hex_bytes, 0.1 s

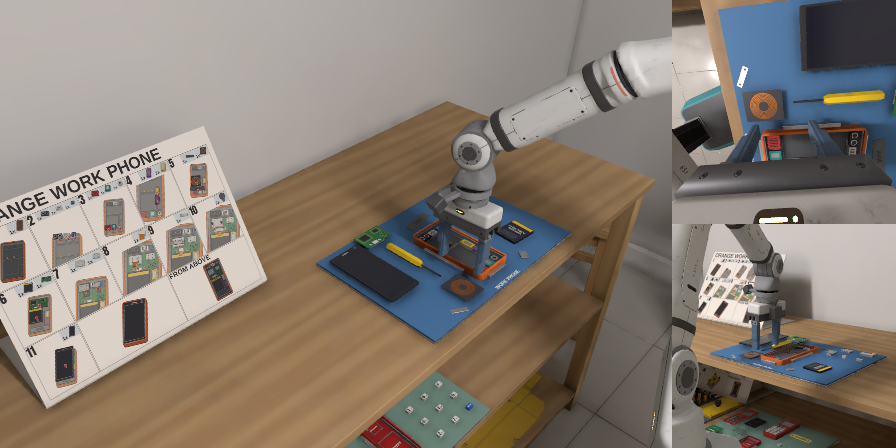R 227 726 924, -2 100 -6, -70 3 71, 69. Camera 775, 0 58 82, 100 0 0

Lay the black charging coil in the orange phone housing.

8C979581C7EC7CE800601
